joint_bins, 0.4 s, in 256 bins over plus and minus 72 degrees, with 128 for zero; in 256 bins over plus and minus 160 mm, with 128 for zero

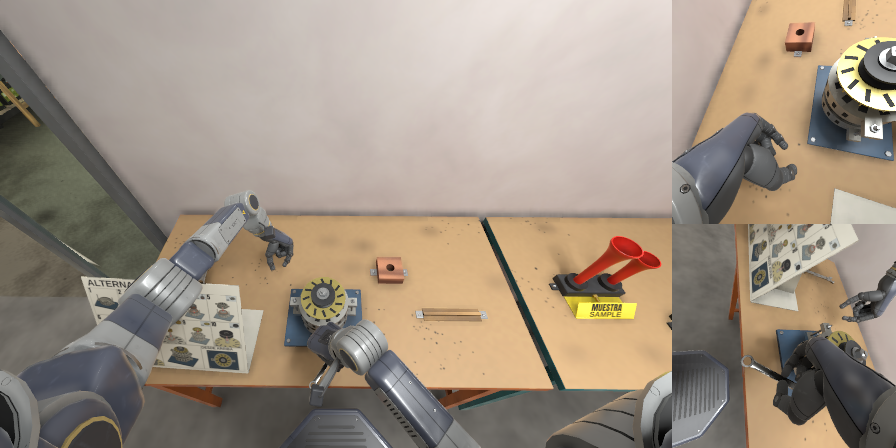R joints -19 -10 -22 103 1 -70 -11, 274 19 123, -14 -16 -98, 61 76 -21, 1, tips 18 34 107, 19 54 108, 7 45 63, -10 43 56, -22 42 51. L joints 15 55 -55 25 -114 72 133, 552 180 112, -44 15 -88, -53 75 39, 14, tips 15 -26 124, 15 -68 125, 7 -43 74, -10 -41 66, -22 -39 59. Torso joints 831. Base. Head 0 50. Camera 111 1 838, 64 0 -77, 0 -100 0

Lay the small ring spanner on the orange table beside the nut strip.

135 118 146 133 141 130 97 0 128 128 128 128 128 128 128 128 128 128 128 128 128 128 128 128 128 128 128 128 128 128 37 128 128 128 128 128 128 128 128 128 128 128 128 128 128 128 128 128 128 128 128 128
